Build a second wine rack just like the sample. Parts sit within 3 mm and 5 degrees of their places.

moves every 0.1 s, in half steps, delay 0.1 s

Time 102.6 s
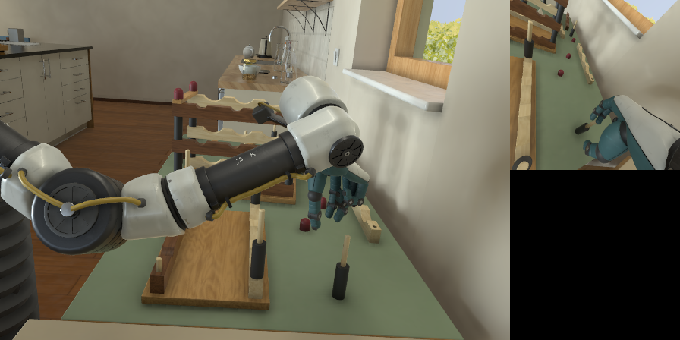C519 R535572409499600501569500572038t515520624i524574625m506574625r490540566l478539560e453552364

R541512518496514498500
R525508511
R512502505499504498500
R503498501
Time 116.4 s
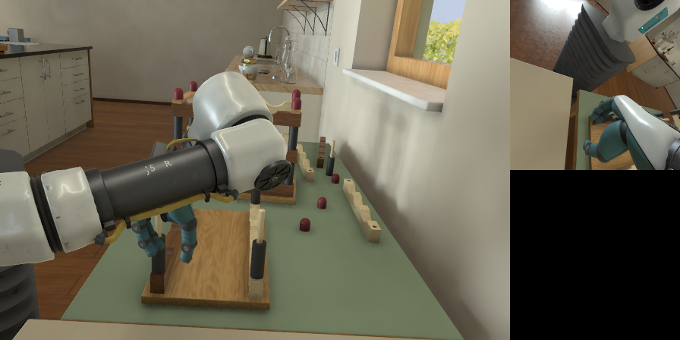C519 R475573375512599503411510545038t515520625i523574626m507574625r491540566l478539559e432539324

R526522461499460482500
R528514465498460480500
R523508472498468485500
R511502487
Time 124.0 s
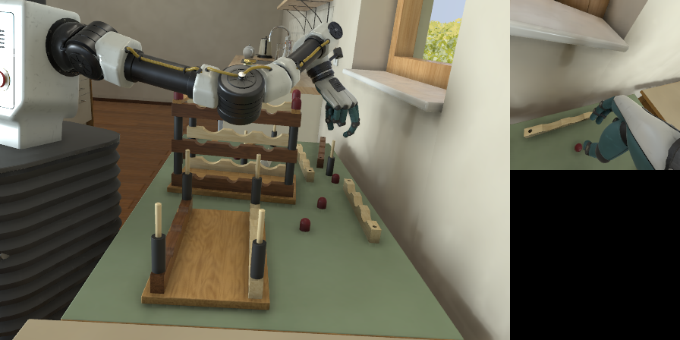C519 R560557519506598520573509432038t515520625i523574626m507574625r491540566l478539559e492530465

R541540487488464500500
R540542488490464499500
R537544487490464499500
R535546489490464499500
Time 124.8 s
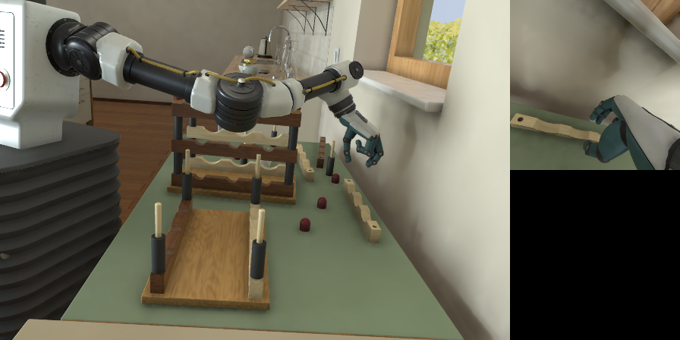C519 R575577514499600506596502473038t515520625i523574626m507574625r491540566l478539559e491534464

R514560489492470498500
R510554489493474497500
R507544491496480498500
R502530492497488499500
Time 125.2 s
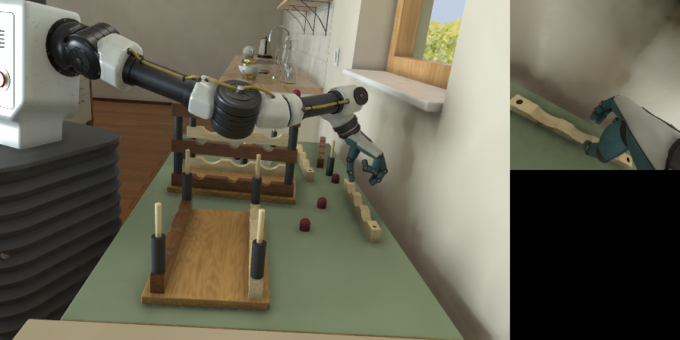C519 R578590512500600501600500493038t515520625i523574626m507574625r491540566l478539559e490538464

R500514496499494498500
R497504499
R497498499500498500500
hold
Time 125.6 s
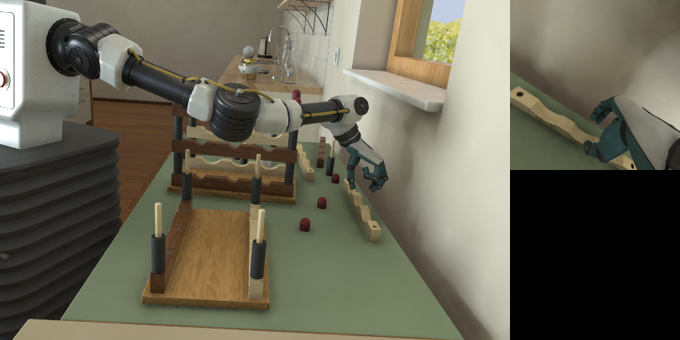C519 R579593512500600500600500497038t515520625i523574626m507574625r491540566l478539559e489539464

hold
R495496499
hold
hold
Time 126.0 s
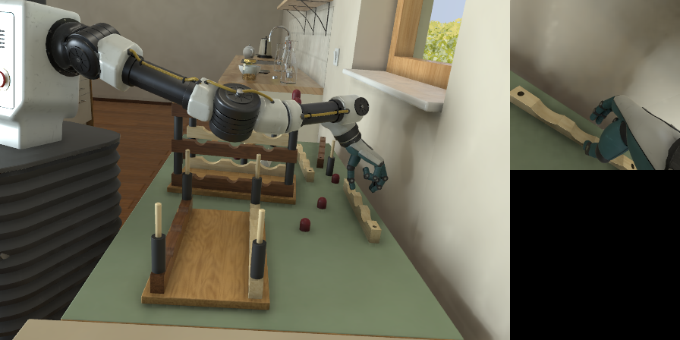C519 R579593512500600500600500497038t515520625i523574626m507574625r491540566l478539559e489539464

hold
hold
hold
R496494498
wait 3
R496514498
R496532498
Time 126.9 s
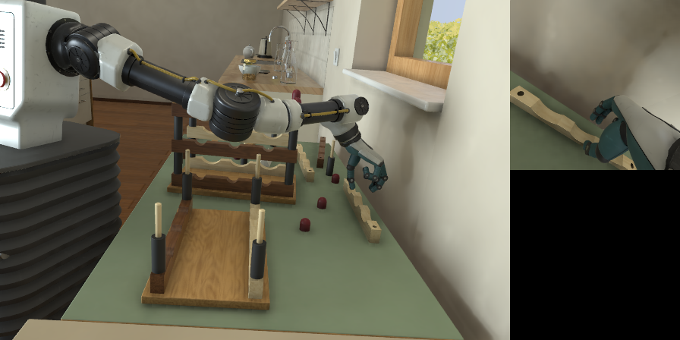C519 R579593511500600500600500497038t515520625i523574626m507574625r491540566l478539559e489539464

R496550498
R496552498
R495546499
R496534498
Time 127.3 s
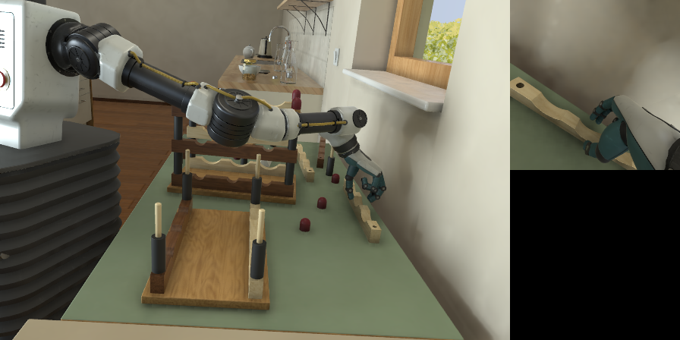C519 R579602511499600500600501497038t515520625i523574626m507574625r491540566l478539559e489543465

R497522499
R497512499
R496504500
hold
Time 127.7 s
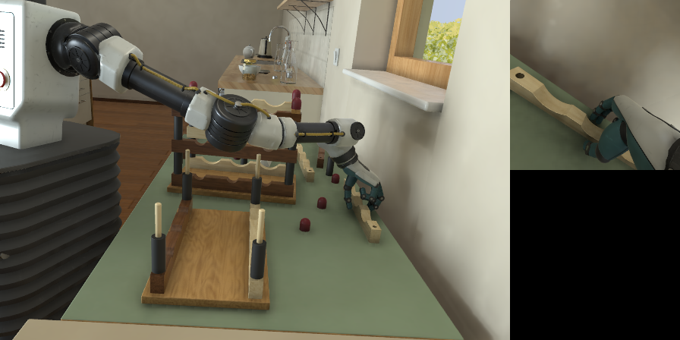C519 R579608511500600500600500497038t515520625i523574626m507574625r491540566l478539559e488546467

hold
hold
Rt500505500i500494500m500496501
hold
Rt500505500i500494500m500495500
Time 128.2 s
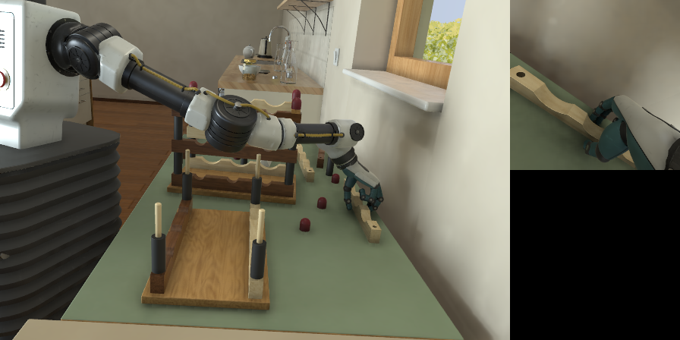C519 R578608511500600500600500497033t515523625i523571626m507572626r491540566l478539559e488546467

Rt500505500i500494500m500494500
Rt500504500i500494500m500494500
Rt500505500i500494500m500494500
Rt500500499i500500499m500494500
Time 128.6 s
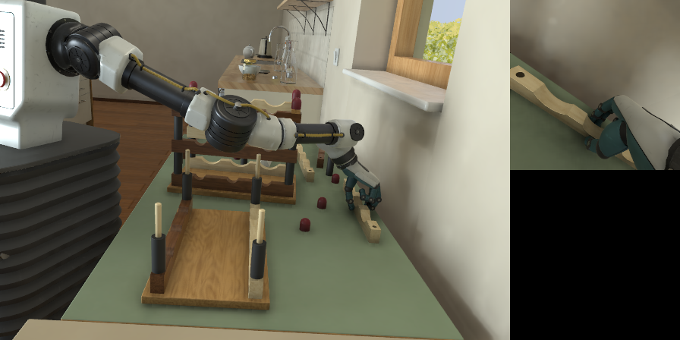C519 R578608511500600500600500497022t515528625i524564626m507565626r491540566l478539559e488546467

Rt500502499i500497499m500498499
Rt501509498i499494499m500497498r499500499
Rt502517496i499491498m499495497r499500497l501500497
Rt502520494i499491497m499493497
Ri499491497r500500497
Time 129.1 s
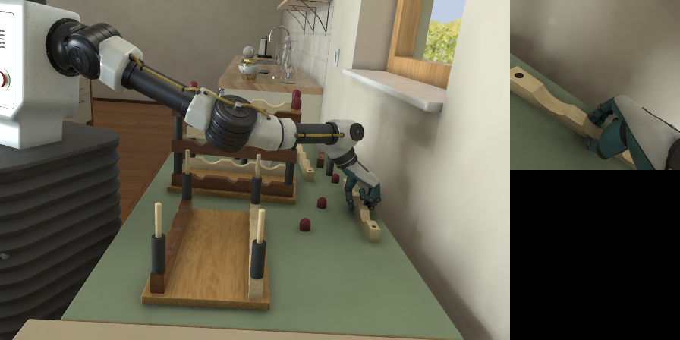C519 R578608511500600500600500497020t515528624i524562626m506563625r490540564l479539558e488546467

Ri499490497m500492497r500500497l501501498
Rt502518495i498490497l501501498
Rr500500497l500500498
Rl500500498
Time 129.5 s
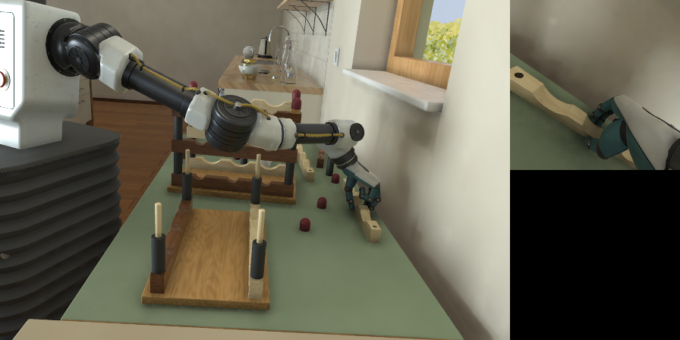C519 R578608511500600500600500497019t515529624i524562626m507563625r490540561l479540555e488546467

Rr500501497l500500498
Rr500498499
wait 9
R497472499500502500500
R496448498500506500500
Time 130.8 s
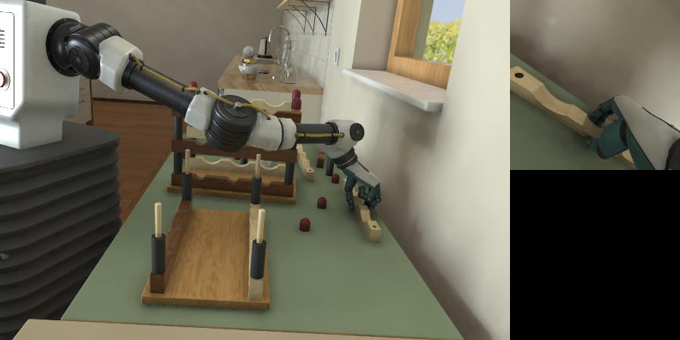C519 R578608511500600500600500497019t515529624i523562626m507563625r490538558l479540552e488546467

R493420500501518502500
R487410498500530504500
R485410498503540505500
R481418495504542507500
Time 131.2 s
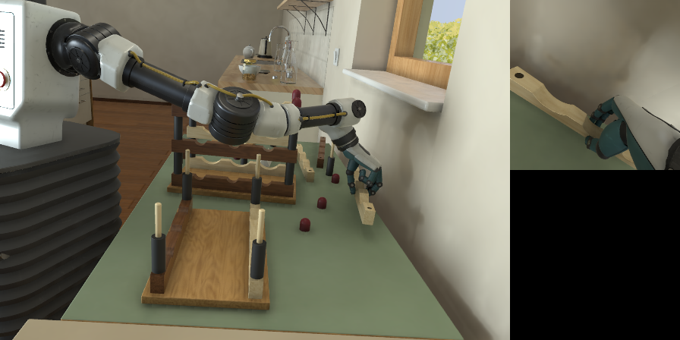C519 R577595511498600501599502483019t515529624i523563626m507563625r490538558l479540552e489541466

R475430494504542507500
R473434493504544507500
R470438492506544506500
R465444493508544505500
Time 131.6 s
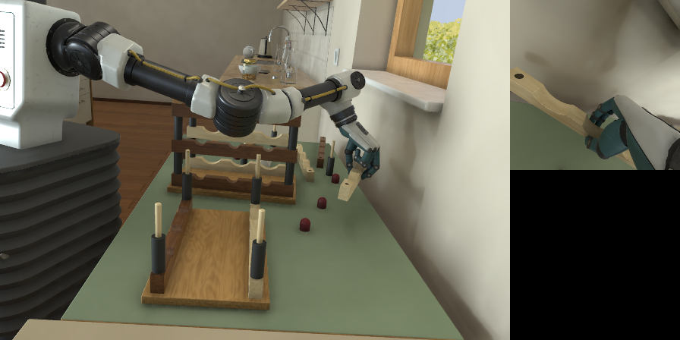C519 R573582510495600505590507456019t515529624i523563626m507563625r490538558l479540552e491537467

R460450491508542505500
R457456491507542503500
R454462490507542503500
R453468488507542500500
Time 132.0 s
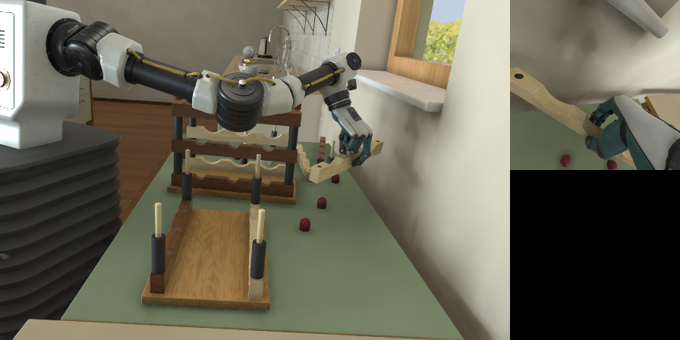C519 R566573509495599511573512433019t515529624i523563626m507563625r490538558l479540552e491534466

R455474487509542499500
R459476485509544499500
R463482485510544501500
R468486482510542501500
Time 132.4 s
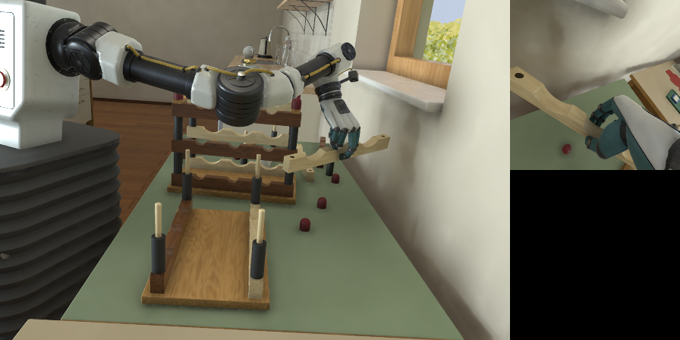C519 R559569507499598518551516415019t515529624i523563626m507563625r490538558l479540552e491530462

R472492477507542500500
R475496473504544500500
R478504471504544500500
R482510466504544500500
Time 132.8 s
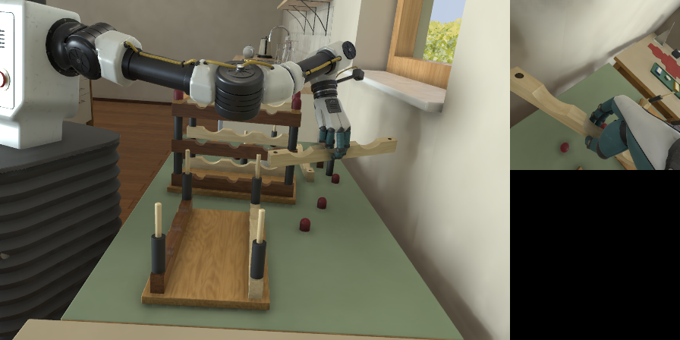C519 R554569503505597522525520405019t515529624i523563626m507563625r490538558l479540552e491527459

R488516460503542501500
R493518457501542502500
R497520455501544502500
R499520459501542502500
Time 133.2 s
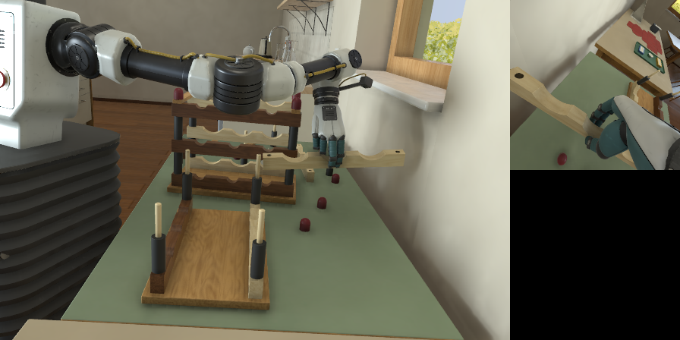C519 R553573496511597521497522402019t515529624i523563626m507563625r490538558l479540552e491524456

R499512470501528502500
hold
hold
hold
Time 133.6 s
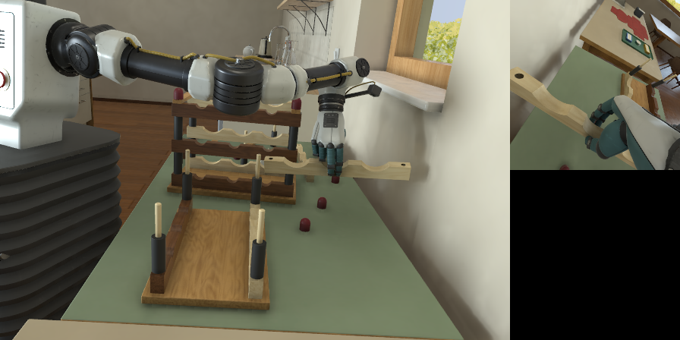C519 R553575491514597520481522404019t515529624i523563626m507563625r490538558l479540552e491524456

R503502482502516499500
R509512464502532499500
R515516454503542498500
R516514456505542497500
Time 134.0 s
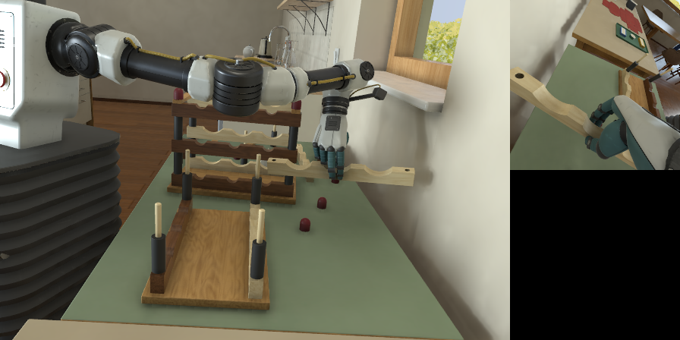C519 R555577487517597519468523408019t515529624i523563626m507563625r490538558l479540552e491525457

R518510459507544496500
R518508464507544496500
R518504471507542496500
R516500479508542493500
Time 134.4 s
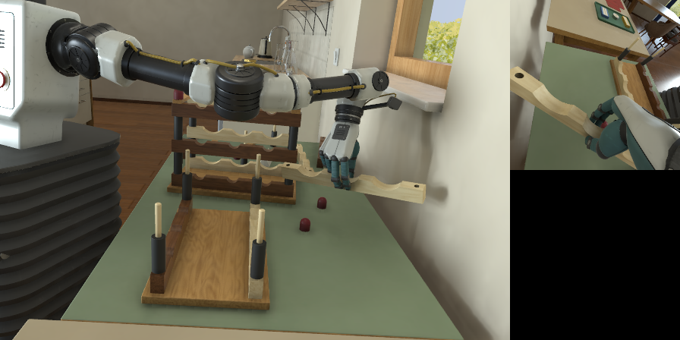C519 R560580480524596517444528422019t515529624i523563626m507563625r490538558l479540552e491527458

R514496489508542493500
R513492499509542492500
R512488512510542494500
R510484520511542491500
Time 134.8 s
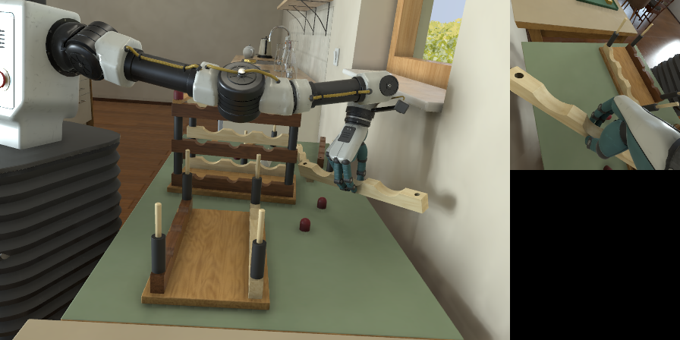C519 R564580478532594515426534442019t515529624i523563626m507563625r490538558l479540552e492528463

R508478530512540493500
R509472534511540491500
R508464542511540491500
R508458544511542491500
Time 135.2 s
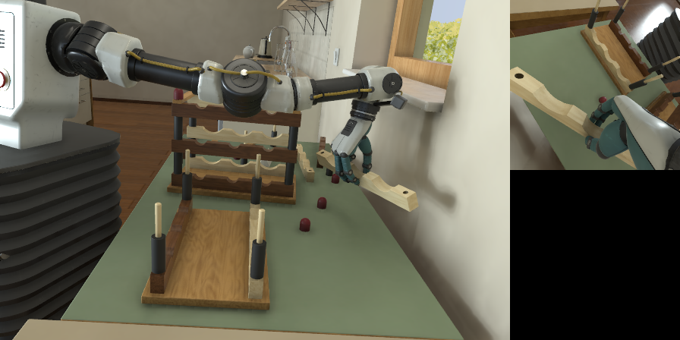C519 R567576484540591512415542468019t515529624i523563626m507563625r490538558l479540552e493527470

R506450550513542490500
R507442554513540490500
R506436557512540488500
R506430557513540490500
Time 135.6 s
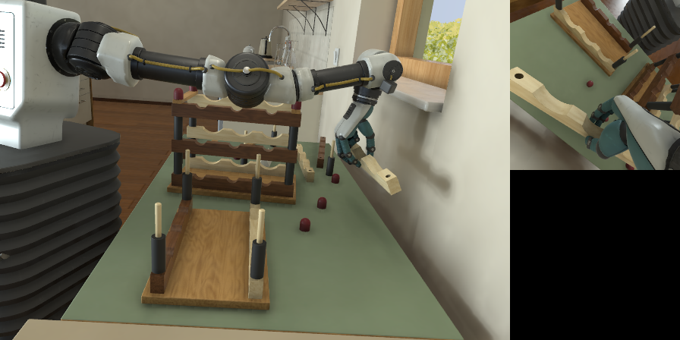C519 R570567494548587506413548495019t515529624i523563626m507563625r490538558l479540552e495524475

R504430554511538491500
R503434547509532492500
R499446538507526491500
R497458527506520494500
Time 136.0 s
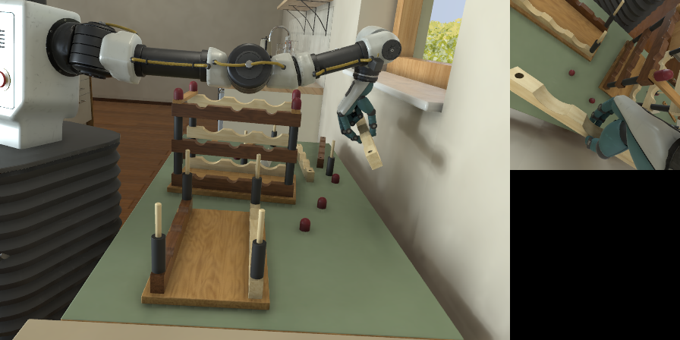C519 R572555504554584500417553519019t515529624i523563626m507563625r490538558l479540552e495518482

R495474515
hold
hold
hold
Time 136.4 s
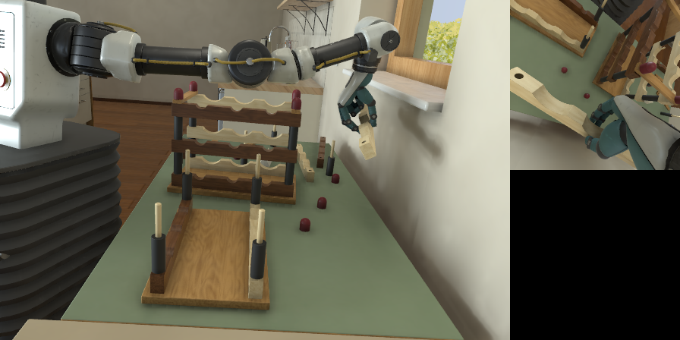C519 R573551507555584498420553526019t515529624i523563626m507563625r490538558l479540552e495516484

hold
R493496497
R491498496
hold
R492496498
hold
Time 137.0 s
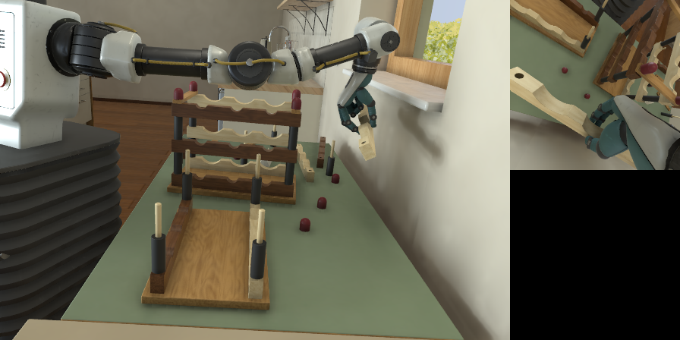C519 R572551507555584498420554525019t515529624i523563626m507563625r490538558l479540552e495517484

hold
hold
B500501498
B502506490
B504513479
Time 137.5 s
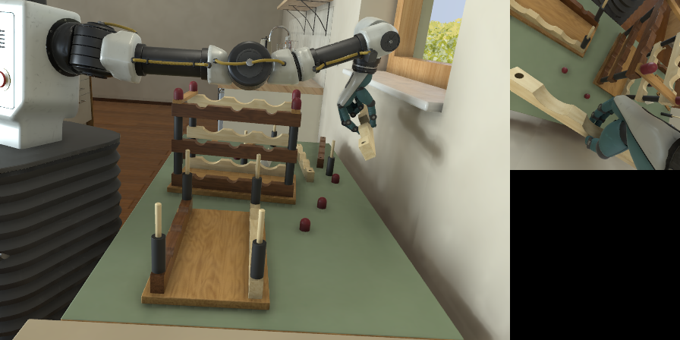C519 R572551506555584498420554526019t515529624i523563626m507563625r490538558l479540552e495517484

B506519468
B507525458
B509531449
B511535441
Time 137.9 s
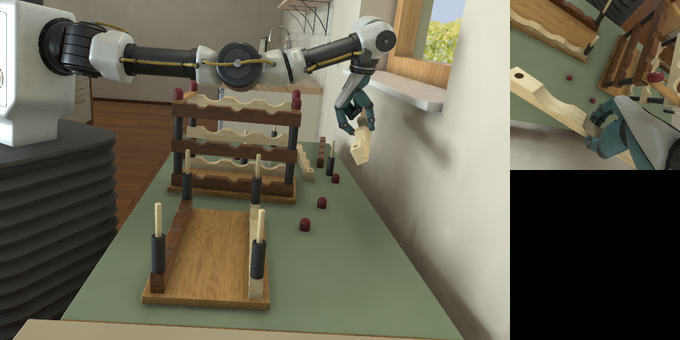C519 R567551494554584493422554533019t515529624i523563626m507563625r490538558l479540552e488517478

B514539434
B515542428
R494498501 B516546422
B516547420
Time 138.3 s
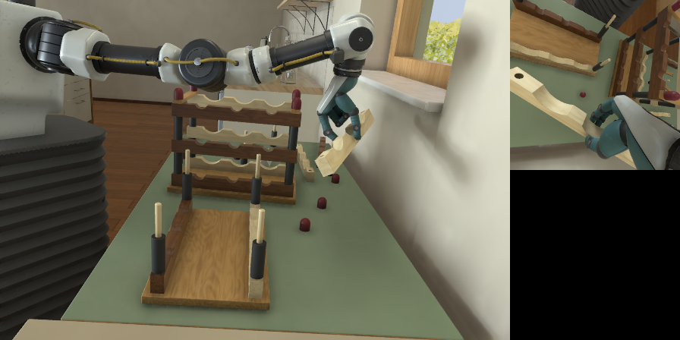C519 R552551468552584483430553547019t515529624i523563626m507563625r490538558l479540552e471517467

B516547420
B516547420
B516545422
B515543426
